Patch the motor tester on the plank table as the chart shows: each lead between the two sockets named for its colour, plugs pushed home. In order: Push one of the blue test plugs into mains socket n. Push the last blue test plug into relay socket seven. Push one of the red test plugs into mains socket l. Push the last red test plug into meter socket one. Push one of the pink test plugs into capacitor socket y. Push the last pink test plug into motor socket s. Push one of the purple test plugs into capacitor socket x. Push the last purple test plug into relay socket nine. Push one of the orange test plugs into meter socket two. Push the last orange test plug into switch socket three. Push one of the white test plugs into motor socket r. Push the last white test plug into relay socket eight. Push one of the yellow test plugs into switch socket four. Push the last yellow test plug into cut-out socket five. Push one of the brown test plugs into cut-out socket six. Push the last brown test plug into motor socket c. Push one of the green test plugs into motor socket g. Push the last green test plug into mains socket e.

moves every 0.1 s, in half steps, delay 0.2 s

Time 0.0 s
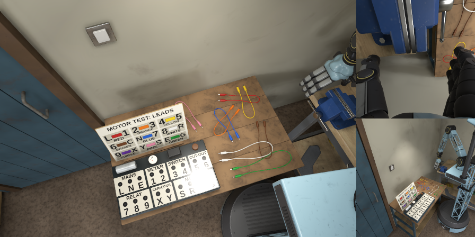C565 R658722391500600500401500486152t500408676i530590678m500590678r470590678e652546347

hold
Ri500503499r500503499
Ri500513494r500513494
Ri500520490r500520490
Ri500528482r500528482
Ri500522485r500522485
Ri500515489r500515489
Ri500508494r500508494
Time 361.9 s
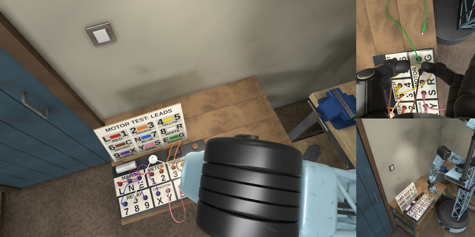C565 R529749300527595515508513401022t500476658i530622659m500522660r470625657e520571261

R544538507490506529500
R545540506490506529500e511530624
R544542507490506529500e507548617
R542544503488506531500e504562612
R544544504488506531500e500576605
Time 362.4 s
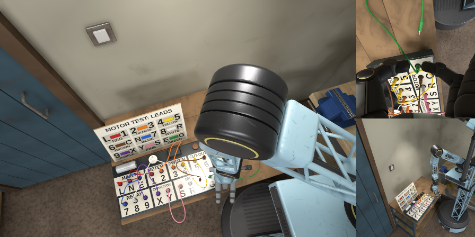C565 R540760301502600507500507400022t500476658i530622659m500522660r470625657e522575288

R547546504489506532500e499592608
R549548503487506533500e511610624
R547546504486506532500
R540538504489506525500
R527526502492504519500
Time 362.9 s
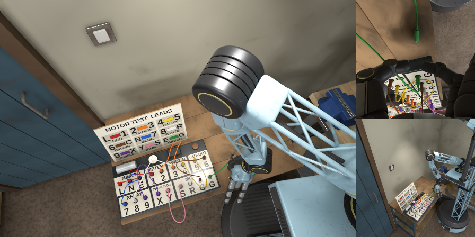C565 R551772302474596498493496400022t500476658i530622659m500522660r470625657e523597316

R514514501
R505506501
hold
hold
hold
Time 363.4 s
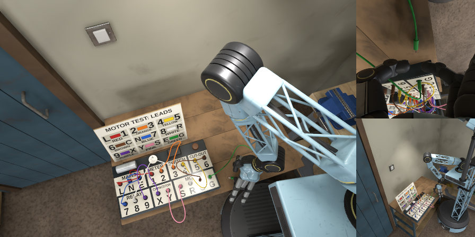C565 R556776302463593495491491401022t500476658i530622659m500522660r470625657e529612333

R503502501
R509510499
R517520497498498501500
R529536494498494501500
R541550494500492500500
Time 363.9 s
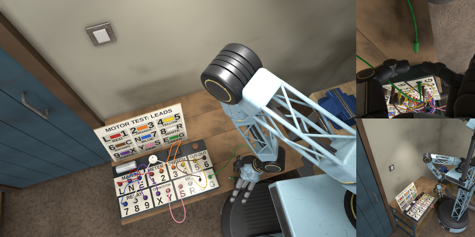C565 R557778302463593495491491401022t500476658i530622659m500522660r470625657e529614334

R535552493
R523548496500496500500t500501500i500503498m500498500
R511538498t500505500m500495500
R503526501
R502514499m500495500
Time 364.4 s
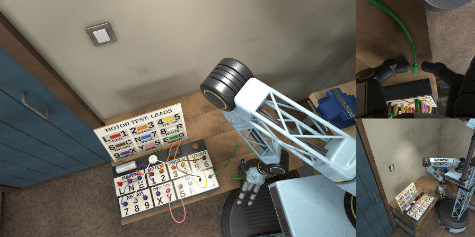C565 R565790300463593492497490401021t500476658i530623658m500521660r470625657e530632338

Rm500495500
Rt500501502m500495500
R500508496m500495500
Rt500501502m500495500
Rt500502502m500495500
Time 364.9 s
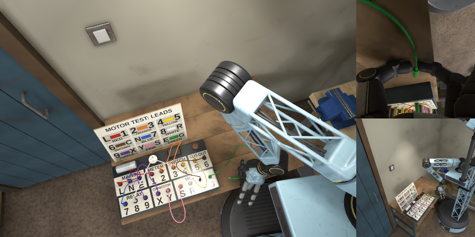C565 R565792301463593493497491400009t500482655i530625657m500513660r470625657e529634338

Rm500495500
Rt500502502m500496500
Rt500503503m500496501
Rm500496500
Rt500503502m500495500
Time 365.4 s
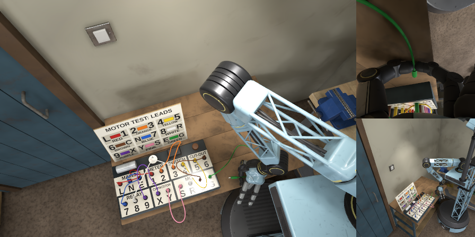C565 R565792301463593493497491400001t500484656i530625657m500508660r470625657e529635338

R499508498t500499502m500499500
R499502498t500503499i500497503m500492495r500498502
R499492498t500508496i500493506m500485490r500495505
R499470498t500512494i500493506m500480486r500491508
R500450500t500510495i500492506m500482488r500491507
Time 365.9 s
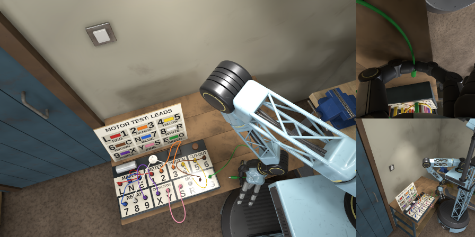C565 R565791300463593492497491400000t500485657i530624658m500506660r470624658e529634338

R500440500t500506497i500492506m500487492r500492506
R500440500t500504498i500492506m500490494r500492506
R500452500t500505498i500492505m500489494r500492505
R500470500t500505498i500492505m500490494r500492505
R500488500i500492505
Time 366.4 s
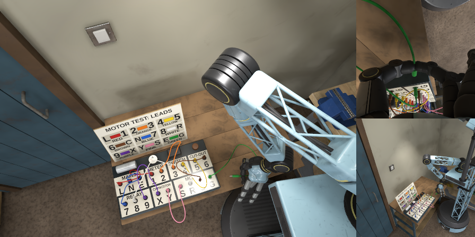C565 R565777300463593492497490401000t500486657i530612667m500506660r470612667e530621337

R500498500i500492505r500493504
Ri500492505
Ri500494503r500495503
R500498500i500497501m500490494r500496502
R496490500498502497500t500504499m500491495
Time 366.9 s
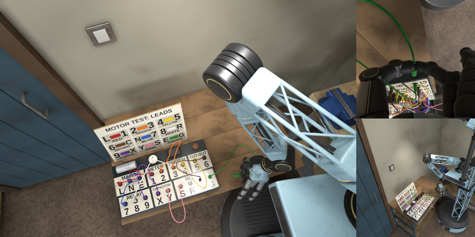C565 R565775300463593492497490401000t500486657i530600674m500506661r470601674e531616337

R489480502497504490500i500498501m500492496
R481466504492506484500t500503499i500497501m500493496r500498500e496412458
R477454504492506479500
R473450505491506477500i500499500r500498500
R473448505489508474500t500504498m500492495r500498501
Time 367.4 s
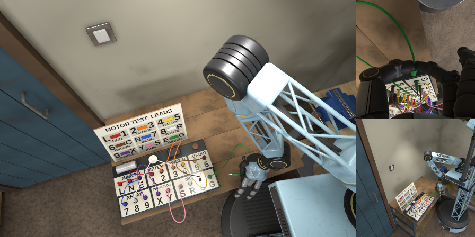C565 R562769301471595490492487401000t500486658i530596676m500506661r470597675e530606332

R472446508491508473500t500505498m500491494
R471444506491508473500m500490494
R467446503492508475500t500506497i500499500m500489493
R464448505493508476500
R462450502492506479500
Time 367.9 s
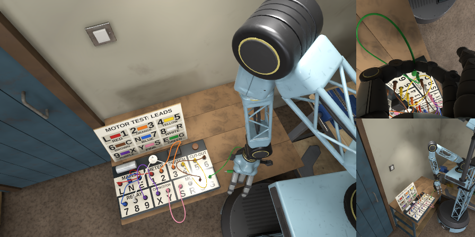C565 R555755302492598483481482403000t500486658i530595676m500506661r470595676e542575326

R457448502492506479500e584470550
R440438497493508476500
R419426486491510473500
R405422482492510472500
R398422482492508472500
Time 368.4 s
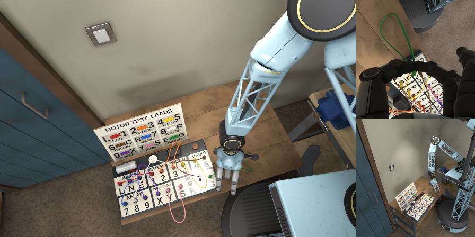C565 R542739302512597477471482406000t500486657i530594676m500506661r470595676e562562334

R391428481492508475500
R386434482493506476500
R383442484495506480500
R379450481497506483500e437534473
R376456483498504485500e431542471
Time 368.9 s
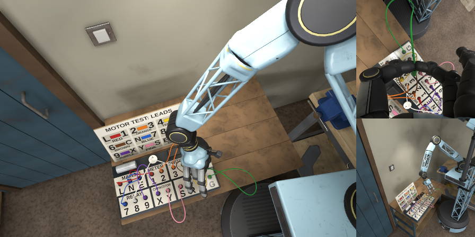C565 R514719297533590470460484410000t500486657i530594676m500506661r470595676e559562331

R374460484498504485500e428552473
R372462486496504486500e427558471
R374462484497504488500e427564467
R386466484500502488500e431566467
R401472487501502490500e439562469
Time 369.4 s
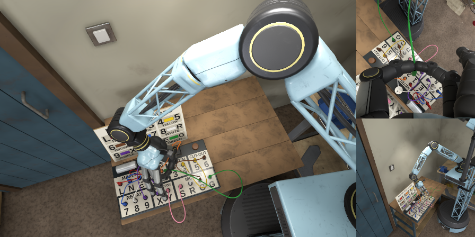C565 R480706294544583466455488412000t500486657i530594676m500506661r470595676e542573323

R429482491500502493500e454550474
R457490495500502496500e471534482
R480498498
R493500500
Rt500503498m500492495r500499500
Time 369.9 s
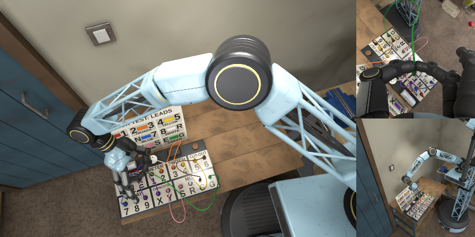C565 R460700291550580465452491413000t500486657i530594676m500506661r470595676e528587316

Rt500502499i500503499m500494496r500502499
Ri500505498r500505498
Ri500506498r500506497
Rt500503499i500505498r500505497
Rr500504498
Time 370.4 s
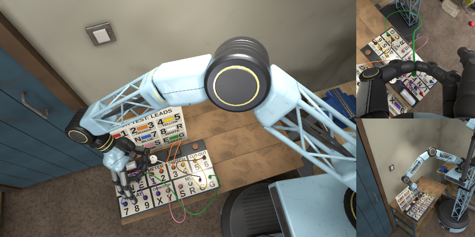C565 R460700291549580465452491413000t500486658i530597675m500506661r470597675e527588316

Ri500502499
hold
hold
hold
hold
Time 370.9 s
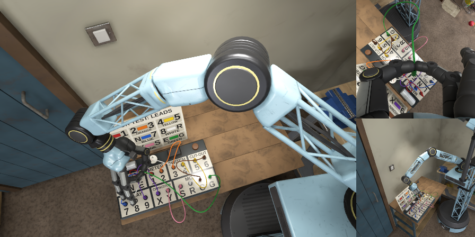C565 R460700291549580465452491413000t500486658i530602673m500506661r470602673e527588316

hold
hold
hold
hold
hold
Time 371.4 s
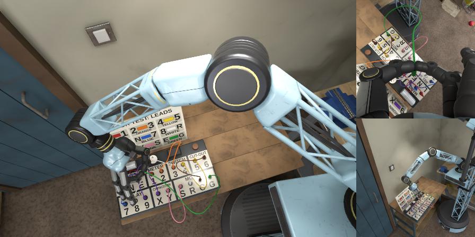C565 R460700291549580465452491413000t500486658i530602673m500506661r470602673e527588316

hold
hold
hold
hold
hold
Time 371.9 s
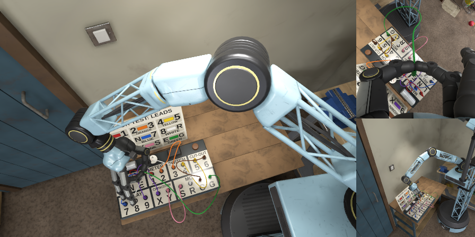C565 R460700291549580465452491413000t500486658i530602673m500506661r470602673e527588316

hold
hold
hold
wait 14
R501504502
R501516502e500516500
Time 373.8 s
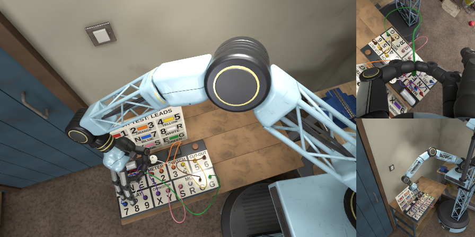C565 R460700291549580465452491413000t500486658i530602673m500506661r470602673e527588316

R500528500e500532500
R500540500e500542500
R500548500e498546501
R502552499e497548499
R502548499e497546499
